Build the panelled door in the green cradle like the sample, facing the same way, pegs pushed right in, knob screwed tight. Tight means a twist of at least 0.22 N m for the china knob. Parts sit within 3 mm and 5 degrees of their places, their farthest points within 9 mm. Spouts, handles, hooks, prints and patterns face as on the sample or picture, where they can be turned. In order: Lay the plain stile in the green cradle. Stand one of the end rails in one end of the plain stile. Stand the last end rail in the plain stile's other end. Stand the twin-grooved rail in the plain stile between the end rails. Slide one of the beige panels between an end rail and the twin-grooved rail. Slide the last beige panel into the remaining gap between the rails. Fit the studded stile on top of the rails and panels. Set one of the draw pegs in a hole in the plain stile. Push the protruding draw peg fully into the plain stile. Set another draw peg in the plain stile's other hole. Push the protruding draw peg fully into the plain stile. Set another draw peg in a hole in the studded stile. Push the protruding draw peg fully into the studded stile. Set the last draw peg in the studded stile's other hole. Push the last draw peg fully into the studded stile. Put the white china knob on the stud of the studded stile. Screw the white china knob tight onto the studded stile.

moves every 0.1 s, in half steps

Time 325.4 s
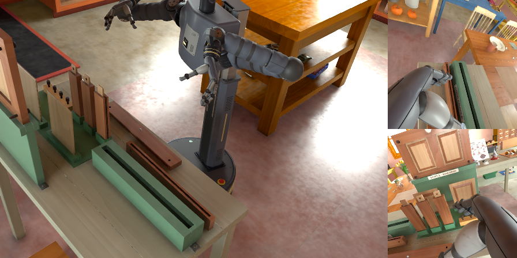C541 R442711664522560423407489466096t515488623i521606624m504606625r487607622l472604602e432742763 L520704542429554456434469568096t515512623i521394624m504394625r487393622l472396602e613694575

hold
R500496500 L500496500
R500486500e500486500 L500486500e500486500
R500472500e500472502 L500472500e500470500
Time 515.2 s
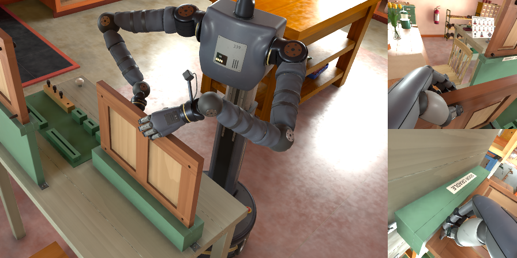C541 R457770544433533434574532441000t516544624i524551625m506550624r490543558l478541552e432697639 L485703492451570552576506564018t517469624i522435626m504437625r487438621l473440608e593714498

R483498487
R479500484t500507498i499496499m500498499
R474502480t500506498r500499501l501500501
R470502474l501499501 Lt502468486i498518493m500510495r501504499l501501500
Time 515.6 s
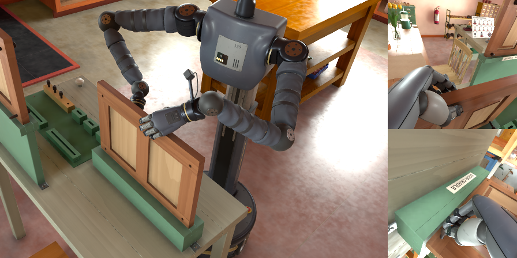C541 R457770544433535434575532441000t517546624i525552626m506551625r490542557l479541552e432696639 L485703492451570551576506564018t517469624i522436626m504437625r487438621l473440608e593714498

R464502471r500499502l501499502
R461502467
R459502467l500500501
R459502467
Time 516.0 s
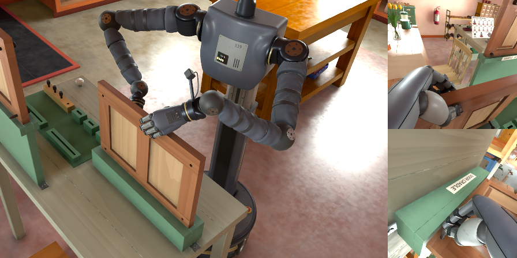C541 R457770543434536434575531442000t517545624i525552626m506551625r490542559l479540554e432695639 L486702493451570551576506564018t516469624i520435626m504436624r487438622l474439609e593714498

Rt499506497m500496498
Rt499508497i497494497r500500499l500500499
hold
Rt499510497i497493497m499496498r500501498l500501498
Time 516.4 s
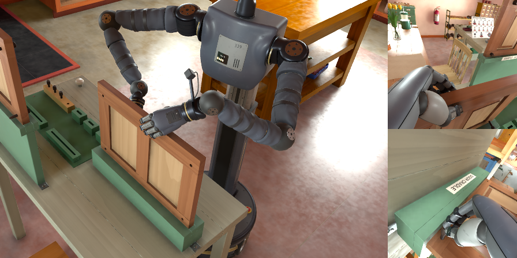C541 R456770543435536434576531443000t517545624i525553626m506550625r490542558l478541553e432695639 L486702493451570551576506564018t516469624i520435626m504436624r487438622l474439609e593714498

R460500469
R460498471 Lt504468486m501510496l499501500
R460498469
R457498467r500501499l500500499
R455498463
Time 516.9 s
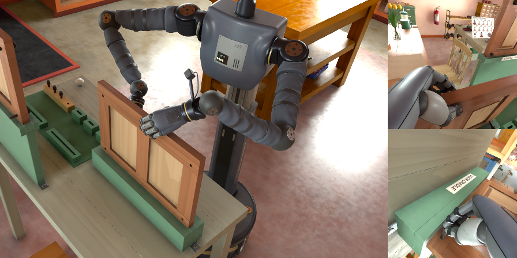C541 R456770543435537434576531443000t517546624i525554626m506550625r490543557l478541552e432695639 L486702493451570551576506564018t516469624i520435626m504436624r487438622l473439609e593714498

R453498461 Lr500505498l501502500
hold
hold
R453496465
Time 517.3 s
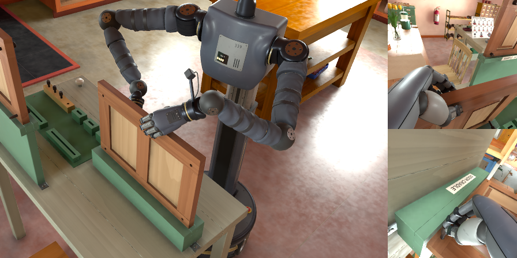C541 R456770543435537434576531443000t517547624i525554626m506550625r490543556l478541551e432695639 L486702493451570551576506564018t516469624i520435626m504436624r487438621l473440609e593714498

hold
R453496465
R451496468
R451496466
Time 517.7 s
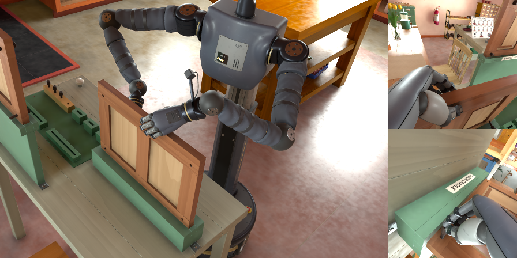C541 R456770543436537433576531443000t517547623i525555627m506550625r490543556l478541551e432695640 L486702493451570551576506564018t516469624i520435626m504436624r487438621l473440609e593714498

R449496464
Li500518494l499502499
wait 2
R449496462
hold
R447496460
hold
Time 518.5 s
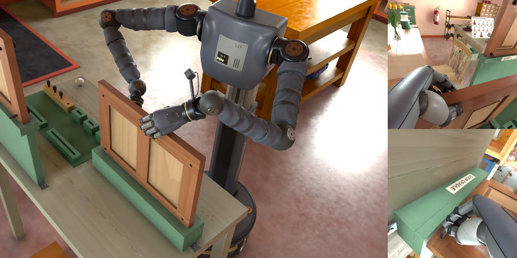C541 R456769543436538433577531444000t517547623i526555627m506550625r490543556l478541551e432694640 L486702493451570551576506564018t516469624i521435626m504436624r487438621l472440609e593714498

hold
hold
R449496462 Ll501502500
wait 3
R453496467
R460496473
R471498484t499505498i497491497
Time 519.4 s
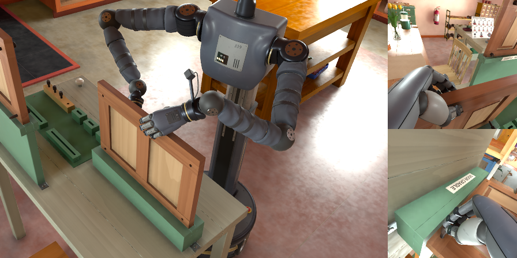C541 R456769543435537433576531443000t517548623i526555627m506550625r490543556l478541551e432694640 L485702492451570551576506564018t516469624i521435626m504436624r487438621l473440609e593714498

R483498493e500502496
R494498504r500499500l501500501e500500498
R505500512
R511500517m500497498
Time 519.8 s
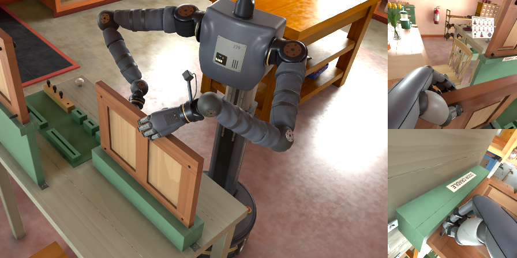C541 R456769544433534434574532441000t516546624i525553626m506550625r490543557l478541551e432694640 L484703491451570552576506564018t517469624i521435626m504437624r487438621l473440609e593714498

R515500517
R511500511
R504500504t500507497m500497499
hold
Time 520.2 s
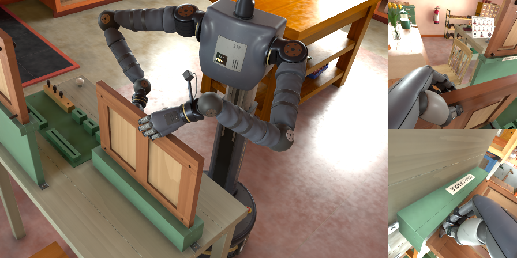C541 R458769547433533434574532441000t516546624i525553626m506550625r490543557l478541552e432695642 L485703491451570552576506564018t517469624i521435626m504437624r487438621l473440609e593714498

hold
Rm500496498
Rt499501500i498496499m500499500
Rt499500499i499497499m499500500r500499502l500499502
Rr500499503l500499503
Rt500501499r500499504l501499503
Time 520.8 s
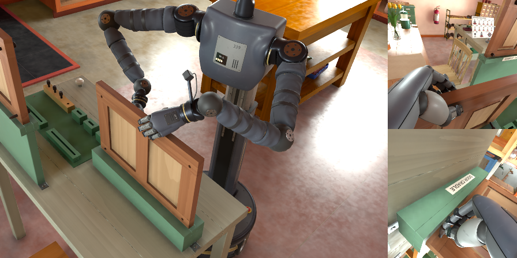C541 R458769547433533434574532441000t516544623i525552626m505550625r490542559l478540554e432695642 L485703491451570552576506564018t517469624i521435626m504437624r487438621l473440609e593714498

Rt500502499
R500502496
R497504492
R497506486502500498500
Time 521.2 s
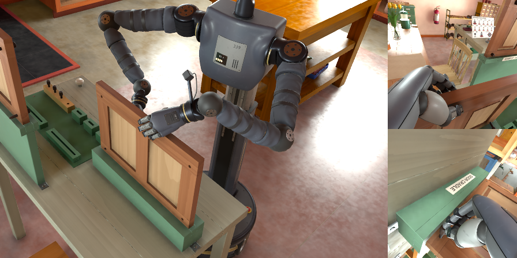C541 R458769546433533434574532441000t516544623i525552626m505550625r490541561l479540555e432695641 L485703492451570552576506564018t517469624i521435626m504437624r487438621l473440609e593714498

R495508482
R492506481
R491504485
R489500489
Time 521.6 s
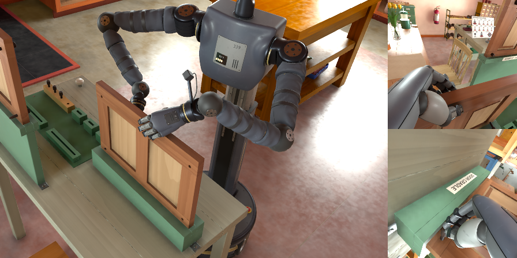C541 R457770543433535434574532441000t516544623i525552626m505550625r490541561l479540555e432696638 L485703492451570552576506564018t517469624i521435626m504437624r487438621l473440609e593714498

R487498491t500506498i499496498m500498499
R485496491r500500499
R485494491500500500500t499506499i498495498m501498499l500500499
R485494491t499505499
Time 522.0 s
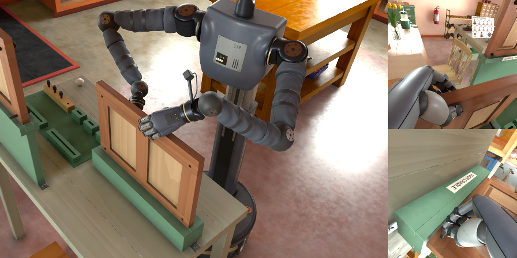C541 R456770543433536434575532441000t517546623i525553626m506550625r490541560l479540555e432695639 L485703492451570552576506564018t517469624i521435626m504437624r487438621l473440609e593714498

R485494491
hold
R487494489m500497499 Lt502468486i500517494r501503499l500502499
Rt499506498i497493498r499501499l500501499
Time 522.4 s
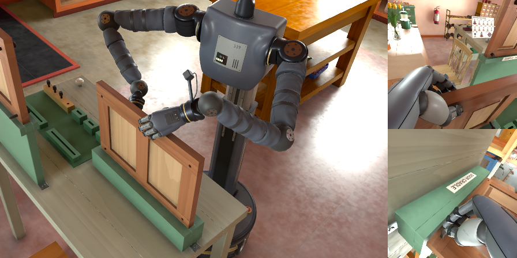C541 R456769543434536434575532442000t517546623i525553626m506550625r490541560l479540554e432695639 L485703492451570552576506564018t517469624i522435626m504437624r487438621l473440609e593714498

Rt499507497i497492497m499496498r499501498l500501498
Rr500501498
Rr500501498
R485496489t500508497m500496498l500501499
R483494491r500501498 Li498516495
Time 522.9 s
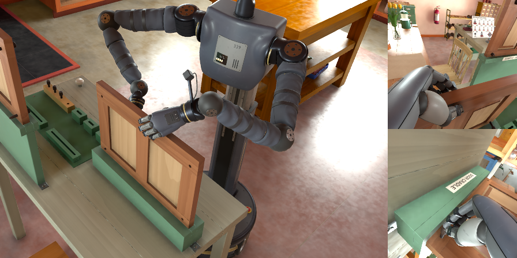C541 R456769543434536434575532442000t516547623i525553626m506549625r490543557l478541552e432695639 L485703492451570552576506564018t517469624i523435626m504437624r488438621l473440609e593714498

R481492491
R479492492i497491497l500500499
hold
R481492489
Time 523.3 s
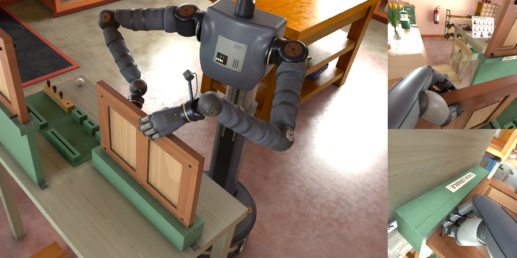C541 R456769544434537434575531442000t517548623i526555627m506549625r490543556l478542551e432694640 L485703492451570552576506564018t517469624i523435626m504437624r488438621l473440609e593714498

Rt499506498i497490497
Rm500497498
Rt499505498i497491497
Rt499504499i497492497m500498499r500499501l501500501
Rr500499502l501499502
Rt499503499i497493497l501499501
Rt498499500i497494498m500499500r500499502l501499502
Rr500499503l500499503
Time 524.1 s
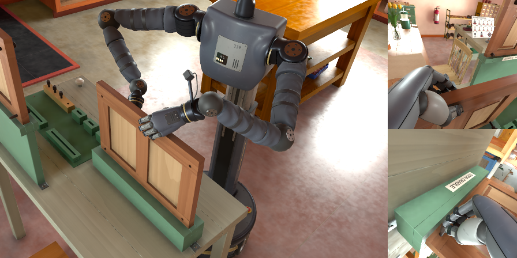C541 R456768544434537434575531442000t517547624i526555627m506550625r490542558l479541552e432694641 L485703492451570552576506564018t517469624i523435626m504437624r488438621l473440609e593714498

Rm499500500r500499504l500499503
Ll501502499
Rl501500502
Rt499500499
hold
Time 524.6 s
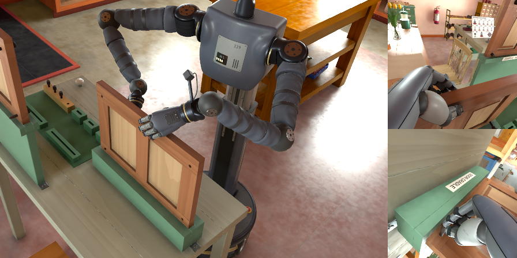C541 R456768544434537434575531442000t517546623i526556627m505550625r490541562l479540557e432694641 L485703492451570552576506564018t517469624i523435626m504437624r488438621l474440608e593714498

Rt499501499m500499499l500500499 Ll500501500
R481496489i497493498r500500499
R479496490
R475496488
R473496486
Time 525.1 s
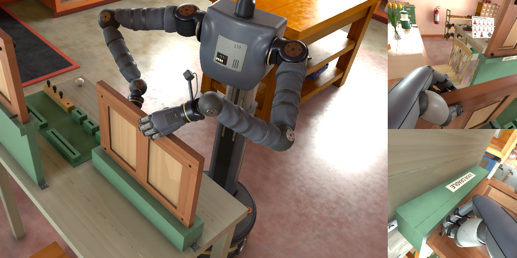C541 R455768544435537434576531443000t517546623i525556627m505550625r490541561l479540556e432694641 L485703492451570552576506564018t517469624i523435626m504436624r487438621l474440609e593714498

R469496482t499502500m501499500
R464496479r500500499l500500499
R460494475
R460494473t499500500m500499500
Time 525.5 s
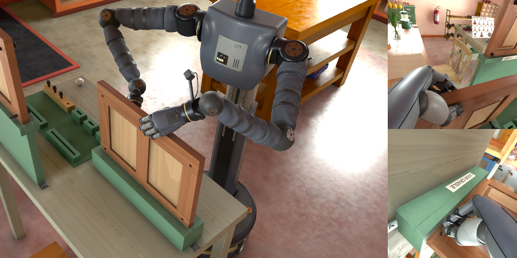C541 R455768544435538434576531443000t517546623i526557627m506550625r490541561l478540555e432693641 L485703492451570552576506564018t517469624i523435626m504436624r487438621l474440609e593714498

R460494473m499500500r500500501l501500501
Rt498499500r500500502
Ri497492497l500500502
Rt499500499m500499499l500500501
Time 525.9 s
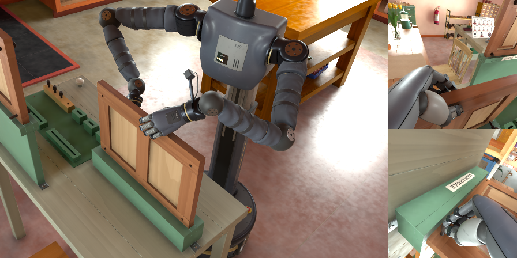C541 R455768544436538434577531444000t517546624i526557628m505550625r490541562l479540556e432693641 L485703492451570552576506564018t517469624i523435626m504436624r487438621l474440609e593714498

Rt498502499m501499499
Ri497491497m501499499r500500499l500500499
hold
hold
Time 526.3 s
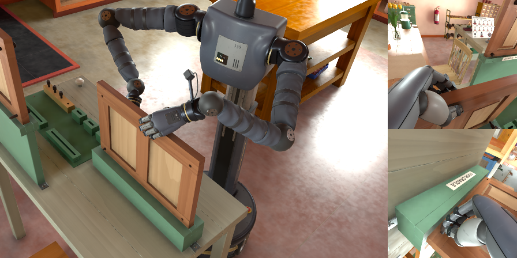C541 R454768543435538434576531443000t517546623i526555627m506550625r490541562l478540556e432693641 L485703492451570552576506564018t517469624i523435626m504436624r487438621l474440609e593714498

hold
R468498478t499501500m499499500r499500499
R464498477l501501499
R460496473
R456496469t499501499
